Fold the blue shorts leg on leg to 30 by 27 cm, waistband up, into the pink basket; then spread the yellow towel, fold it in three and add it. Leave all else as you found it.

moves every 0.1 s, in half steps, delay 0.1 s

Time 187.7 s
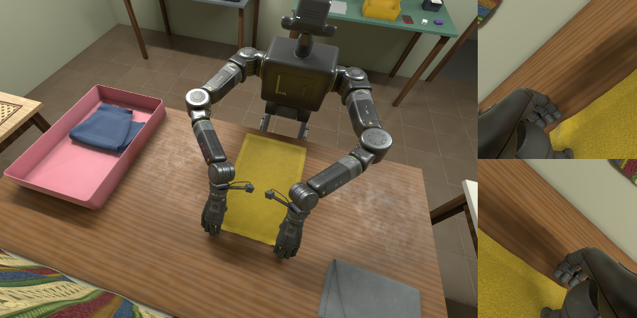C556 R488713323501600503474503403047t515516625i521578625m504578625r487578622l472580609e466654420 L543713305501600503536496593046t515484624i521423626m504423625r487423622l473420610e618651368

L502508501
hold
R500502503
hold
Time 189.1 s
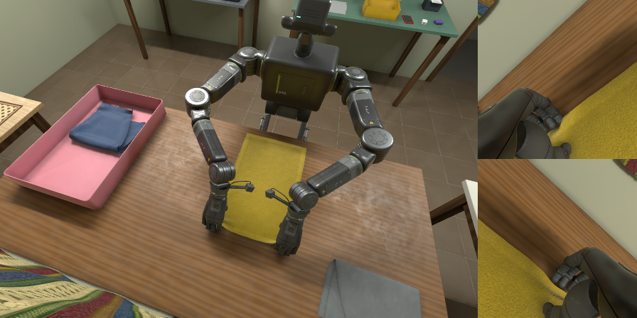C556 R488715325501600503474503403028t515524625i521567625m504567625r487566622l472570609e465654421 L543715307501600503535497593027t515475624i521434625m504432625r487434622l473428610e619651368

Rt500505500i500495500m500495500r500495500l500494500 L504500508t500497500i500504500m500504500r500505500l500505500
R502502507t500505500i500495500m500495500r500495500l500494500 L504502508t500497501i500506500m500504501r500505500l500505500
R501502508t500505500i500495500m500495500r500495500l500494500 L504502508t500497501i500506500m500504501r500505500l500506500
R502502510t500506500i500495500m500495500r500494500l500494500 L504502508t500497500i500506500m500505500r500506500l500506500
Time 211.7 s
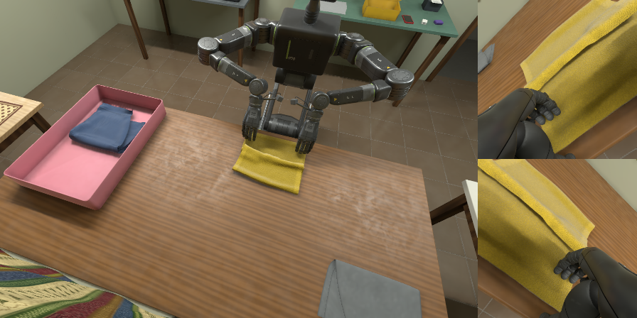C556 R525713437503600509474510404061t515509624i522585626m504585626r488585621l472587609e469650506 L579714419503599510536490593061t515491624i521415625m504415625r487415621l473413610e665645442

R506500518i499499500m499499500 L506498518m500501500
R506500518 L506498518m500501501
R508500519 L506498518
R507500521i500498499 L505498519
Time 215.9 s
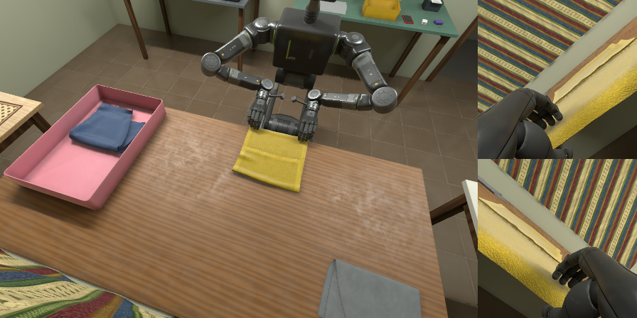C556 R530718450481579441481438424040t515519625i521574625m504574625r488575621l472577609e470670509 L583718432481579441530561573040t515481624i521426625m504426625r487425622l473423609e664667444

R494498482 L494498485
R497498485 L494496485
R499498489 L496498489
R499494494 L498496493
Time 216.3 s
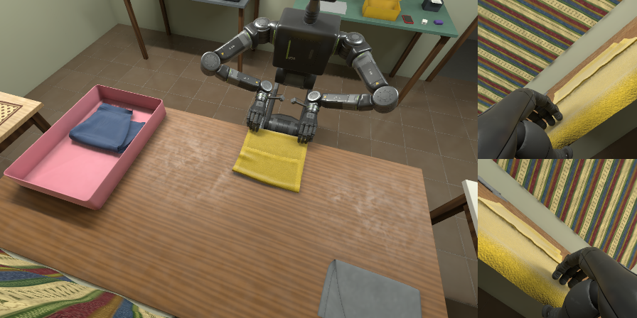C556 R529718447481579442481439424040t515519625i521574625m504574625r488575621l472577609e470669509 L582718429481579442530561573040t515481624i521426625m504426625r487425622l473423609e665666444

R498490499 L500490497
R499484502 L500482500
R500478500e497484497 L502478501
R500474500e497482497 L502476501t500499500
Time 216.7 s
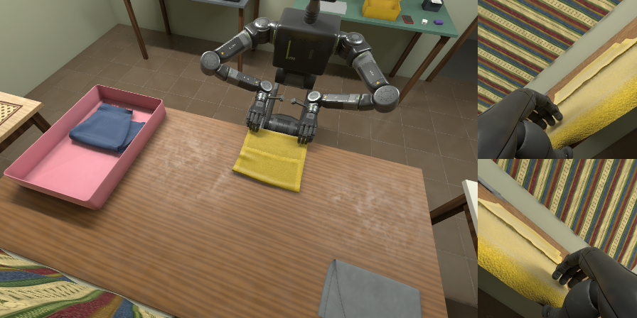C556 R529717446481579442481439423040t515519625i521574625m504574625r488575621l472577609e470667510 L582716428481579442530561573041t515482624i521426625m504426625r487425622l473423609e665665443

R500476500e496484499 L500476500
R500480500e494488501 L500478500
R500482497 L500482497
R498484496 L499486494
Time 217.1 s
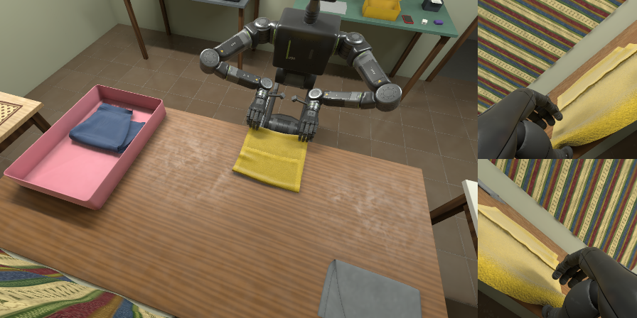C556 R528713446481579442481439424040t515519625i521574625m504574625r488575621l472577609e469665509 L582713428481579442530561573040t515481624i521426625m504426625r487425622l473423609e666663443

R498486493 L496486492
R496486489 L496486489
R496488486 L496488489
L498492490
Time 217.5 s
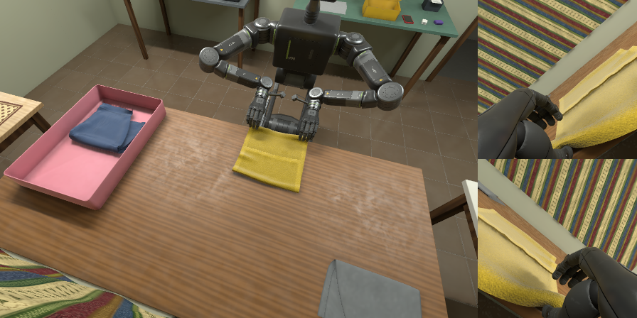C556 R528710444481579442481439424040t515519625i521574625m504574625r488575621l472577609e469663509 L581710426481579442530561573040t515481624i521426625m504426625r487425622l473423609e667661443

R500496497
hold
hold
hold
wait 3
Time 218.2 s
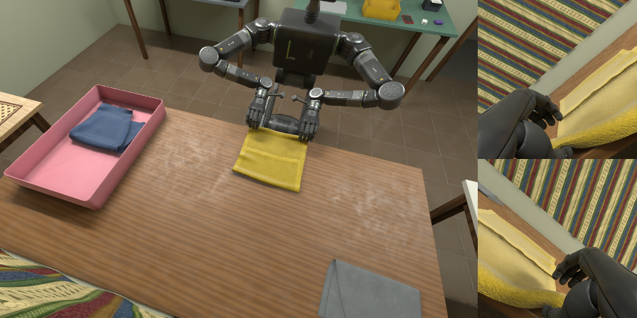C556 R528710443481579442481439424040t515519625i521574625m504574625r488575621l472577609e469663509 L581710425481579442530561573040t515481624i521426625m504426625r487425622l473423609e667660443

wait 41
R502496510t500495500i500505500m500506500r500505500l500505500 L502496510t500506500i500494500m500494500r500494500l500494500
R505496517t500489500i500511500m500511500r500510500l500510500 L506496518t500511500i500489500m500488500r500489500l500489500
R507496521t500489500m500511500r500510500l501508500 L508496522
R508498519 L508498519i500494500
R506498518l500502500 L506498518l500498500
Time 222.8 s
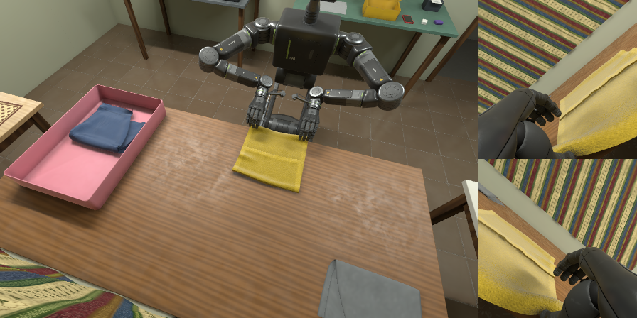C556 R528709445481579441481438424060t515509625i521584625m504585626r488585621l473586609e469664510 L582709428481579441530561573060t515491624i521416625m504415625r487415622l473413609e667661443

R506498518i500501500r500501500l500503500e503500497 L506500518t500501500i500499500
R508500519497500500500e503502497 L506500518496500502500
R508502519494500501500e505508497 L505504519495500503500
R508508519493500502500 L505508519493500502500
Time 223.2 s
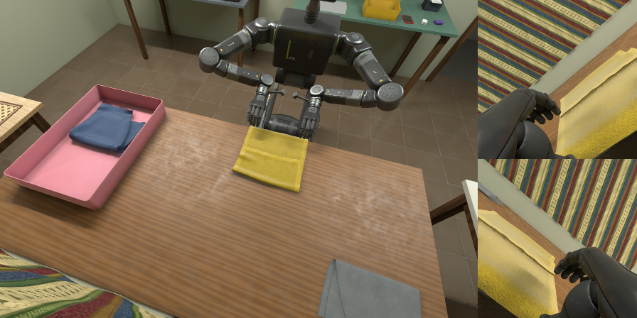C556 R530709449481578441481438424063t515508625i521586625m504586625r488586621l473589609e469665509 L583709431481578440529562572063t515492624i521414625m504414625r487414622l472411609e667663444

R506510518493500502500l500501500 L505510519493500502500
R506514515493500502500l500499500 L504512514493500502500
R504514511493500502500l500499500 L504514511495500503500
R503516505 L502518507496500502500e502526507
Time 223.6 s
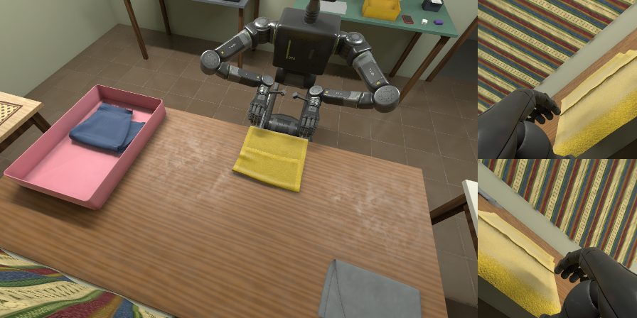C556 R531712451480575437481434427064t515507625i521586625m504586625r488586621l473587610e470669509 L584712434479575437528566570063t515492624i521414625m504414625r487414622l472411609e665667444

R502518501l500501499 L500518503e507528508
R500522500l500501499 L500522500
R500524500e501520508 L501522498
R500524500l499501500e500524513 L500524500
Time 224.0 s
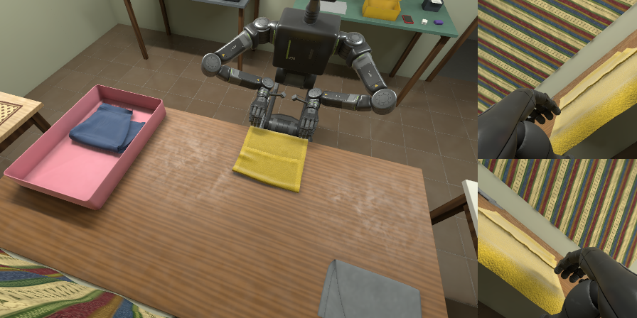C556 R531716452479574436482433428064t515507625i521586625m504586625r488586621l474583611e471672510 L584716434479574436528567569063t515492624i521414625m504414625r487414622l472411609e666672445

R498524499e500526513 L500524500
R500518500e500518510 L500520500
Rl500503499e499508504
Rl500503499
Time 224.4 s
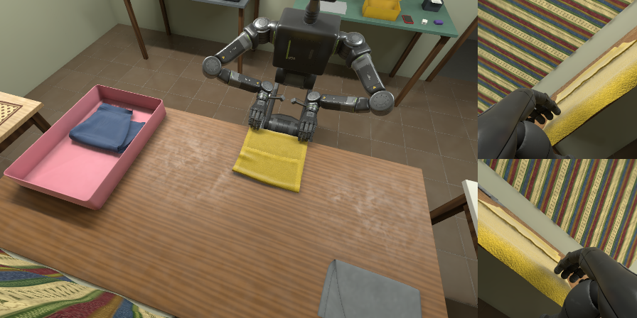C556 R530720451479574436482433428064t515507625i521586625m504586625r488586621l473584611e471676511 L584720434479574436528567569063t515492624i521414625m504414625r487414622l472411609e666673446

R500498503
Rl500502499
hold
Rl499502499
Rl499502499
R500498497 L500498497
R497498488 L496496489
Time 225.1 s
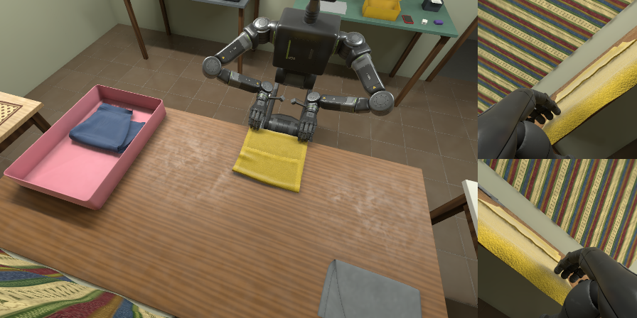C556 R530720451479574436482433428064t515507625i521586625m504586625r488586621l474581611e471675512 L584720434479574436528567569063t515492624i521414625m504414625r487414622l472411609e666674446

R492498478l499504499 L493496479
R492498475 L492494478
R490498477 L493496479
R495498481 L494494482
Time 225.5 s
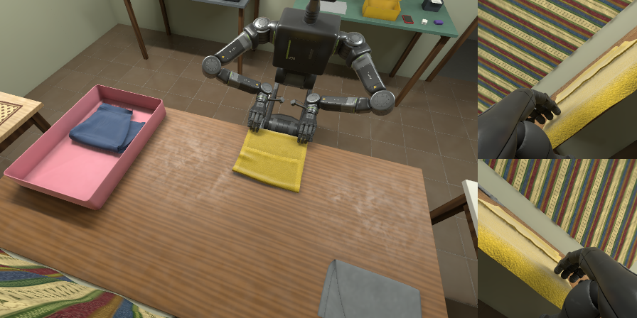C556 R529720447479574436482433428064t515507625i521586625m504586625r488586621l474582611e471674511 L582720430479574436528567569063t515492624i521414625m504414625r487414622l472411609e666672446

R495496483 L495494483
R496496486 L496494486
R496496489e499490494 L499494489
R498496493 L499492494
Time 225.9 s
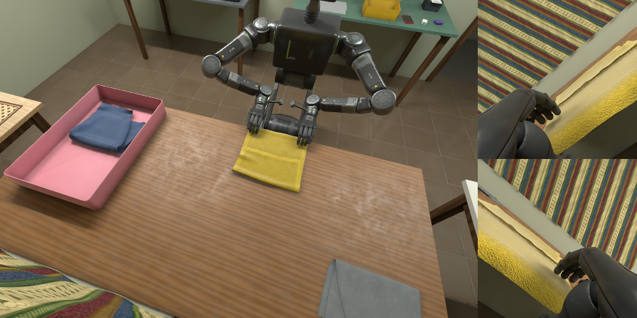C556 R528720444479574436482433428064t515507625i521586625m504586625r488586621l474582611e471673511 L581719426479574436528567569063t515492624i521414625m504414625r487414622l472411609e666671445

R501494498 L498490499
R502490501 L499488502e495490496
R500488503 L500488503
R501488506 L502488504
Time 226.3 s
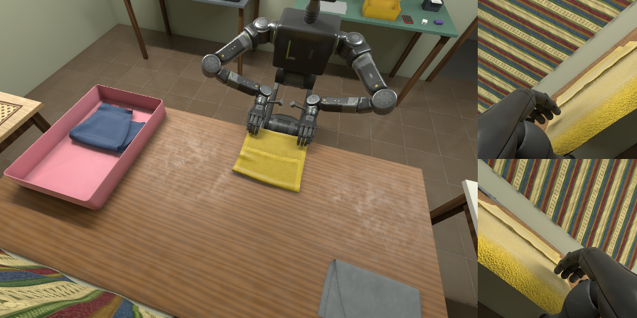C556 R528719443479574436482433428064t515507625i521586625m504586625r488586621l474582611e471672511 L581718426479574436528567569063t515493624i521414625m504414625r487414622l472411609e666670445

R502488507 L503490505
R504488508 L503490505
R504488508 L502488507
R502488510 L502488507
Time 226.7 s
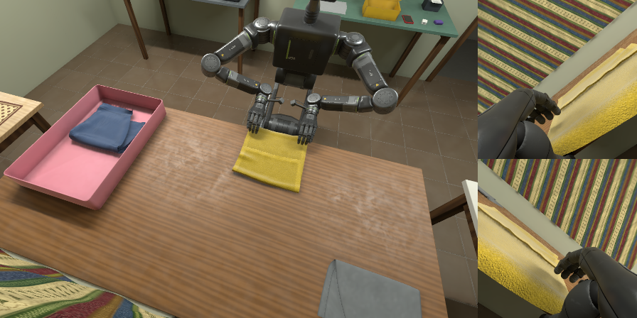C556 R528717444479574436482433428064t515507625i521586625m504586625r488586621l474582611e470672511 L581716427479574436528567569063t515492624i521414625m504414625r487414622l472411609e666669445

R501486508 L502488507
R502484507 L502486504
R502482507 L502484504
R501480506 L502484504
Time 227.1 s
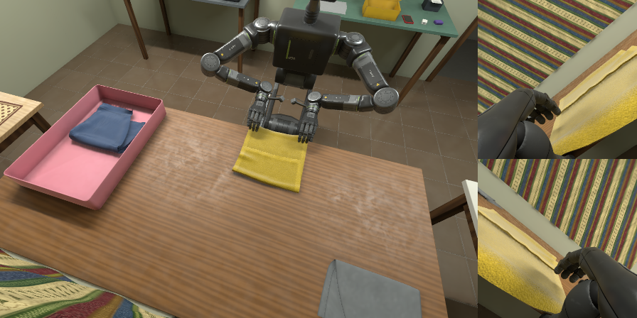C556 R528715445479574436482433428064t515507625i521586625m504586625r488586621l474582611e470671511 L582714427479574436528567569063t515492624i521414625m504414625r487414622l472411609e667669445

R502480504 L502484504
R502482501 L500484503
R502482501e499488494 L499486502
R500484500 L500488500
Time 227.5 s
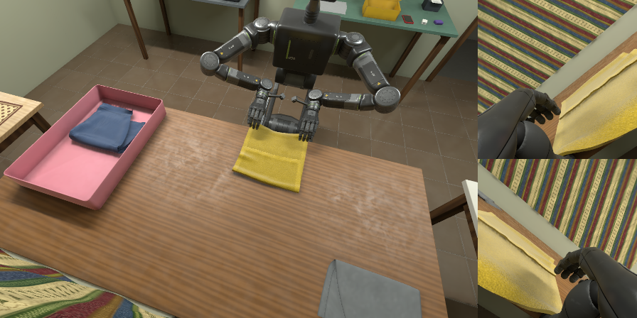C556 R529712446479574436482433428064t515507625i521586625m504586625r488586621l474582611e469670511 L582711428479574436528567569063t515492624i521414625m504414625r487414622l472411609e667667445

R500486500 L500488500e498488496
hold
hold
hold
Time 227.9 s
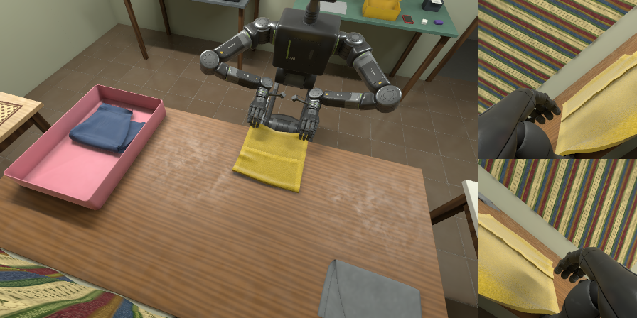C556 R529710445479574436482433428064t515507625i521586625m504586625r488586621l474582611e469668511 L582710427479574436528567569063t515492624i521414625m504414625r487414622l472411609e667666444

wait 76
R500498503t500504500i500496500m500496500r500496500l499505498 Lt500496500i500504500m500504500r500504500l500502500
R502500504t500505500i500495500m500495500r500495500l499504498 L502500504t500495500i500505500m500505500r500505500l500503500
R501502506i500495500m500495500r500495500l499504498 L502502504t500495500r500505500l500503500
R503502505t500504500i500495500m500495500r500495500l499503498 L502502507t500495500i500505500m500505500r500505500l500504500
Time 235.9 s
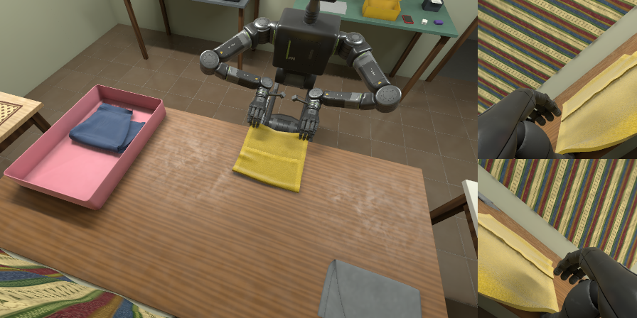C556 R529710446479574436482433428055t515511625i521581625m504581626r488582621l474583611e469669511 L582710428479574436528567569055t515488624i521419625m504419625r487419622l473414609e667666444

R502500504t500504500i500495500m500495500r500495500l499503498 L502502504t500496500i500505500m500505500r500505500l500504500
R502500504t500504500i500495500m500495500r500495500l499503498 L502500504t500496500i500505500r500505500l500504500
R501502506t500504500i500495500m500495500r500495500l499508498 L502502504t500496500i500505500m500505500r500505500l500503500
R501502506t500504500i500495500m500495500r500495500 Lt500496500i500505500m500504500r500505500l500503500
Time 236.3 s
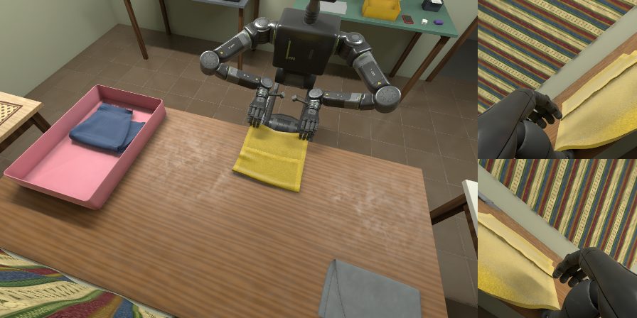C556 R529711446479574436482433428045t515516625i521575625m504576626r488576622l473584611e469669511 L582711428479574436528567569044t515484624i521425626m504424625r487425622l473419610e667667444

R502502504t500504500i500495500m500495500r500495500 L501502506t500496500i500505500m500504500r500505500l500503500
R502502504t500504500i500495500m500494500r500495500 L502500504t500496500i500505500m500504500r500505500l500503500
R502502504t500505500i500495500m500494500r500495500 L503502505t500496500i500505500m500504500r500505500l500503500
R501502506i500495500m500494500r500495500 L503502505t500496500i500506500m500504500r500505500l500503500
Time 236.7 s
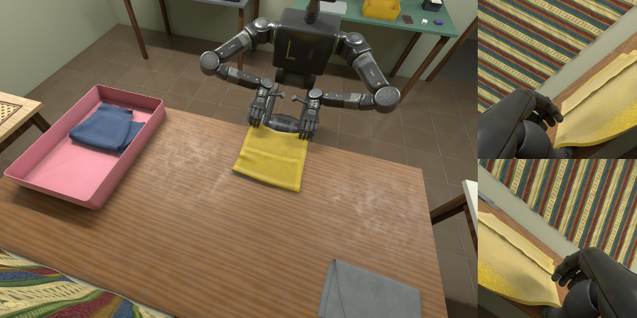C556 R529711447479574436482433428034t515520625i521569625m504569626r488570622l473590609e469670511 L582711429479574436528567569034t515479624i521431626m504429625r487431622l473423610e667667445

R502500507t500505500i500495500m500494500r500495500 Lt500496500i500505500m500504500r500505500l500504500
R501502506t500505500i500495500m500494500r500495500 L502502504t500495500i500506500m500504500r500505500
R502500504t500505500i500495500m500494500r500495500 L502502504t500495500i500506500m500504500r500505500l500504500
R502502504t500505500i500495500m500494500r500495500 L502502504t500495500i500506500m500504500r500505500l500504500
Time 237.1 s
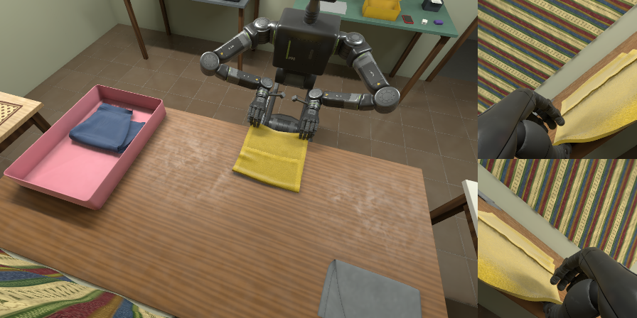C556 R529712448479574436482433428021t515526625i521563626m504561626r488563622l473590609e469670511 L583712430479574436528567569023t515474625i521438626m504434625r487437622l472427610e667668445

Rt500505500i500495500m500494500r500495500 L502500504t500495500i500506500m500504501r500505500l500504500
R501502506t500505500i500494500m500494500r500495500 L501502506t500495500i500506500m500504500r500505500l500505500
R501502506t500505500i500494500m500494500r500495500 L502502507t500495500i500506500m500505500r500505500l500505500
R501502506t499505500i500494500m500494500r500495500 Lt499495500i500506500m500506500r500505500l500506500
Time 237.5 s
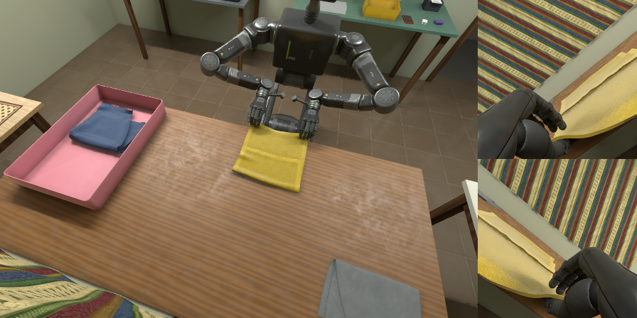C556 R529713448479574436482433428008t516532625i521556626m504554626r488557622l472590609e469671512 L583713430479574436528567569011t516468625i521445626m504439625r487443622l472433610e667669445

R502502504t499505500i500494500m500494500r500495500 L502500504t499495500i500506499m500505500r500505500l500506500
R502502504t500505499i500494499m500494499r500495500 L502500504t500495500i500507498m500505500r500506500l500506500
Rt500505499i500493498r500495500 Lt500494500m500506500r500506500l500506500
Rt500506500r500495500 Lt500493500m500505500r500505500l500506500
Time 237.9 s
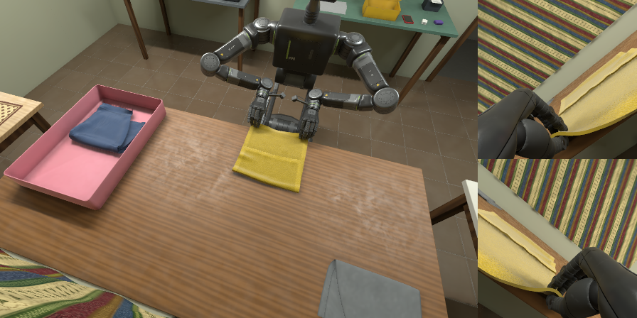C556 R529713449479574436482433428000t515535625i521551626m504549626r488551622l472590609e469672512 L583713431479574436528567569002t515464625i522449626m504446626r487450622l472441610e667669445

Rt501509497i499495498m500496498r500495500 Lt500492499m500506500l500506500
Rt503527489i498486494m501491495l500499500 Lt500497499i499502500m500506500l501506500
Rt506542477i497476488m501486492l500498501 Lt502479492i498511496m500505497l501507499
Rt507545473i498474486m501485491l500498501 Lt505462482i497520491m501509494
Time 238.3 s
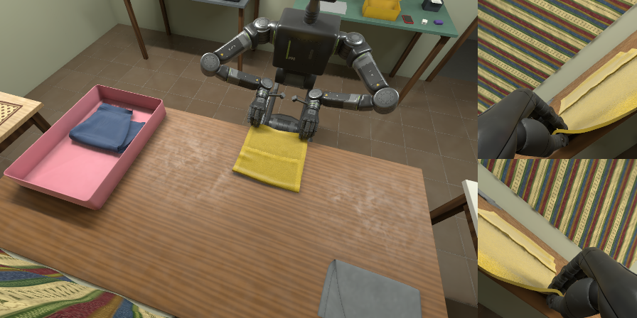C556 R529713449479574436482433428000t514536625i519550625m504549626r488547622l472589609e469672512 L583713431479574436528567569000t515464626i521449626m504451626r487453622l472447610e667669445

Ri499474486l500497501 Lt507450470i497527486m502512492
Rl500499500 Ll500501500
hold
hold
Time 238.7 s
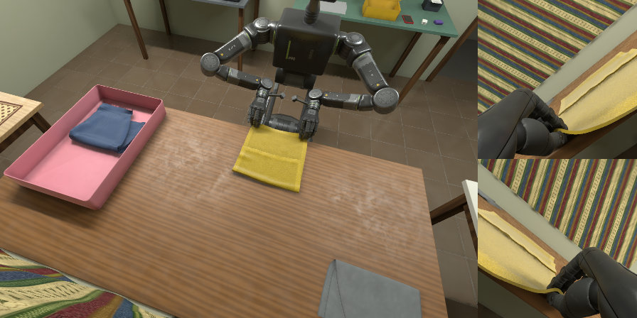C556 R529713449479574436482433428000t515538624i521549625m505549626r488546622l472585610e469672512 L583713431479574436528567569000t514459625i522449626m502451625r487453622l472451609e667669445

R502496504 L502498501t508454472
R503494505 L503496500
R505492507500502500500 L504494501500502500500
R507492508 L504492501
R508492509500502500500 L506492499500502500500i496528485
